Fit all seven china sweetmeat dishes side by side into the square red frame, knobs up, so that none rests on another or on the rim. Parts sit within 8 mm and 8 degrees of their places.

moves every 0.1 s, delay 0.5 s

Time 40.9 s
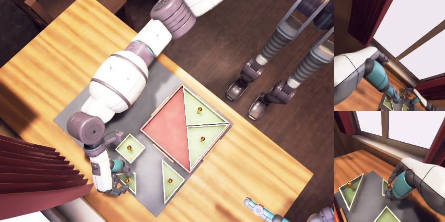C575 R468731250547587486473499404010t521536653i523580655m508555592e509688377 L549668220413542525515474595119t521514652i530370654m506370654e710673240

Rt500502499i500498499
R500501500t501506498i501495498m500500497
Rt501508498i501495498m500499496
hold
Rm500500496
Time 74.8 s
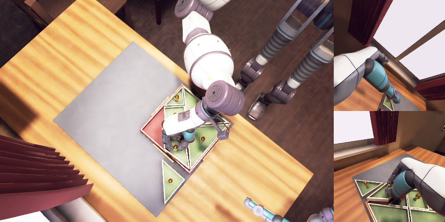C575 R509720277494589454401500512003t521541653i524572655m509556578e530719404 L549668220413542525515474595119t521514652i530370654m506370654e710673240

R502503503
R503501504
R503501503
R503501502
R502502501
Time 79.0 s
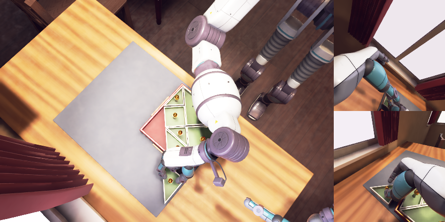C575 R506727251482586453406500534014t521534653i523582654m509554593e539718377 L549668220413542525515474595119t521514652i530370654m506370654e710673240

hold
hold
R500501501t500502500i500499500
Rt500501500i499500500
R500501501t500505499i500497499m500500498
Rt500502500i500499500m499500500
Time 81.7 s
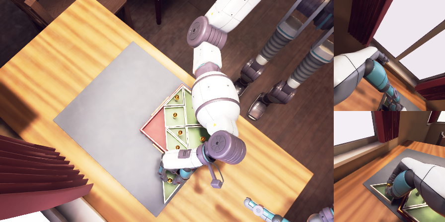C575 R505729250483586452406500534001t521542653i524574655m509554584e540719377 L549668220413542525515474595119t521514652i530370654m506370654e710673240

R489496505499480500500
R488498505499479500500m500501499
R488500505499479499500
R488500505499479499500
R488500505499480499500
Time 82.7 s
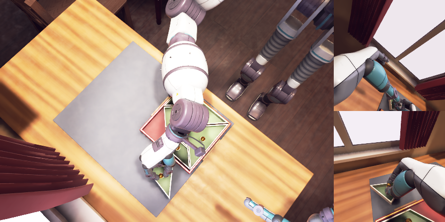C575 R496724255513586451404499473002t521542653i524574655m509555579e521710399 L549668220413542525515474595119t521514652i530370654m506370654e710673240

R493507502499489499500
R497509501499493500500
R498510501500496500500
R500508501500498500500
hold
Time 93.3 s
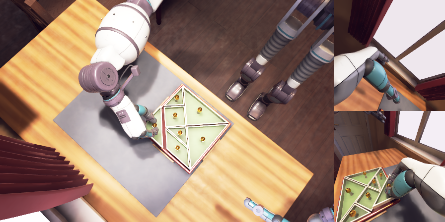C575 R491718294548588506514499401002t522542653i524573655m509556579e502689418 L549668220413542525515474595119t521514652i530370654m506370654e710673240

hold
R500501500499499499500
R500503501
R500506501499499499500
R501507500
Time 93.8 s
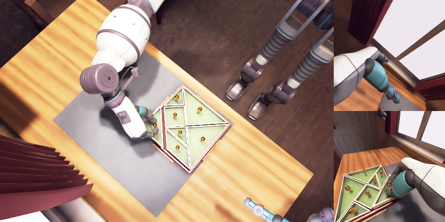C575 R491721294548587507515500401002t522542653i524573655m509556579e503690417 L549668220413542525515474595119t521514652i530370654m506370654e710673240

R503506500
R504503501
R505501501
R505501501
R503502500
R501502500
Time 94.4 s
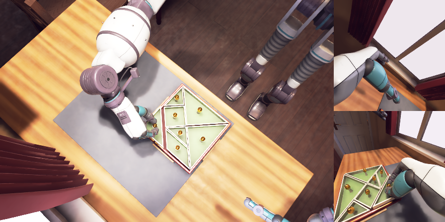C575 R491723294549587507516498401002t522542653i524573655m509556579e504691417 L549668220413542525515474595119t521514652i530370654m506370654e710673240

R500505500
R500507500
R499509500
R498507500
R498506500
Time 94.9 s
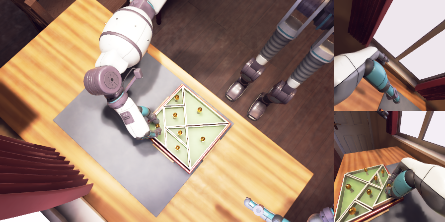C575 R493724295549587507516499401002t522542653i524573655m509556579e504692418 L549668220413542525515474595119t521514652i530370654m506370654e710673240

R499504500
hold
R500501500
hold
hold
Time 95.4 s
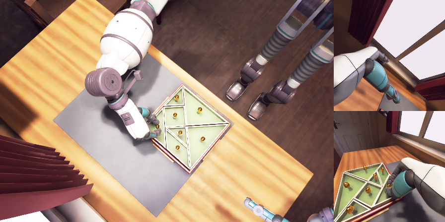C575 R493728295549587507516499401002t522542653i524573655m509556579e505693418 L549668220413542525515474595119t521514652i530370654m506370654e710673240

hold
R500501500t501504499i501496499
Rt499500500i500500501
Rt500499500i500501500
Rt500499500
Rt500499500i500501499
Rt500499500
Rt500495500i499505500m500500501
Rt500495500i499505500m500501504
Rt500497500m500499508
Rm500496507
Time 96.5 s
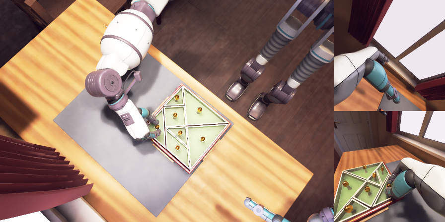C575 R492729295549587507516499401005t522540653i524575655m509556579e505693418 L549668220413542525515474595119t521514652i530370654m506370654e710673240

R500495500t500499500i500502500m500499507
R500485500t500498500m500500506e495492502
R501473501500502500500i500502500
R503463504500505500500t500495500i499505500
R508459510500509500500t500492500i499508500m500500502
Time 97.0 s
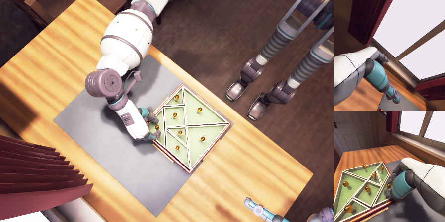C575 R492729295549587507516499401011t522536653i523580655m509554586e505693418 L549668220413542525515474595119t521514652i530370654m506370654e710673240

R513457517500512500500t500489500i498510500
R518460522500512499500t500488500i499511500
R520465524500512499500t500490500i499509500
R519471522500510499500
R516476519500508499500
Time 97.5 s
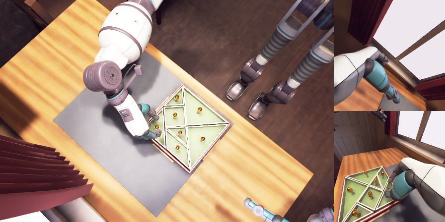C575 R494715296549587503509499400019t521531653i523586655m509554592e503689423 L549668220413542525515474595119t521514652i530370654m506370654e710673240

R513482515500505499500
R510486511500503499500
R507492507500502499500
R502496503
hold
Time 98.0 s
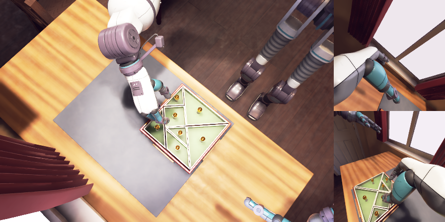C575 R502699306549587495491499400038t521518653i521598655m509554593e502683439 L549668220413542525515474595119t521514652i530370654m506370654e710673240

hold
hold
hold
hold
hold
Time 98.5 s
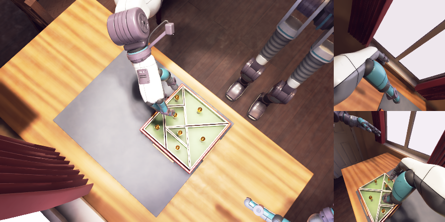C575 R506694310549587492486499401038t521517653i521598655m509554593e502679447 L549668220413542525515474595119t521514652i530370654m506370654e710673240

hold
hold
hold
hold
hold
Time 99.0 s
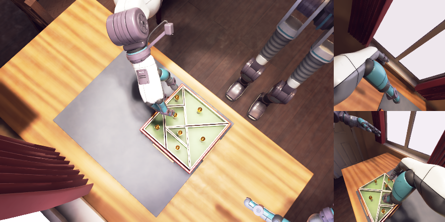C575 R506694309549587492486499401038t521517653i521598655m509554593e502679447 L549668220413542525515474595119t521514652i530370654m506370654e710673240

hold
hold
hold
hold
hold
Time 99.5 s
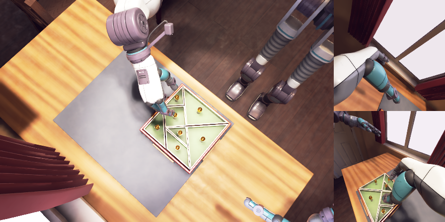C575 R506694309549587492486499401038t521517653i521598655m509554593e502679447 L549668220413542525515474595119t521514652i530370654m506370654e710673240

done
